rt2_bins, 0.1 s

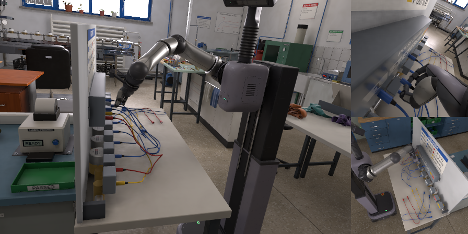R 601 -25 1032, 41 16 -90, -3 -98 -19, 1, tips 17 28 90, 16 47 91, 6 38 52, -8 36 47. Base. Camera 644 976 1352, -28 -90 -32, -96 26 10

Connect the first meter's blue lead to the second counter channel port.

0 130 128 128 128 128 128 255 128 128 128 128 128 128 128 128 128 128 128 128 128 128 128
